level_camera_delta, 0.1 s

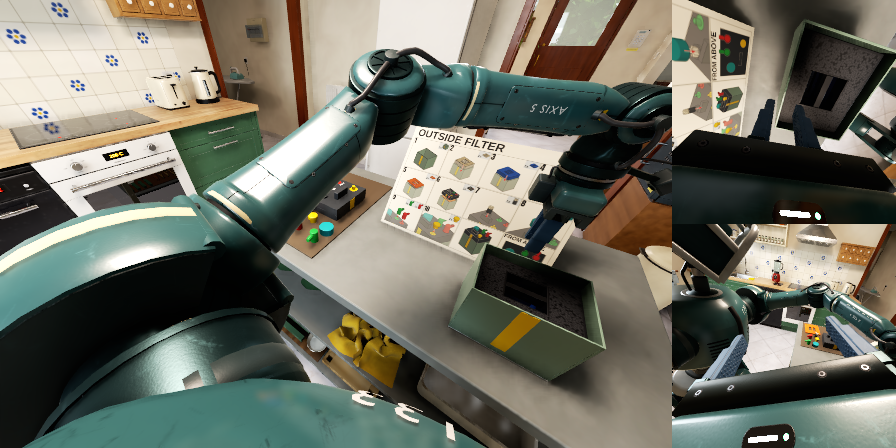R 309 32 24, -89 7 45, 40 -36 84, 110. L 358 276 296, 0 100 0, -56 0 -83, 27. Base. Head 48 39. Camera 455, 0 63 78, 100 0 0

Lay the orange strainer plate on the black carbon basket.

R500500500 L500500500 B504488515
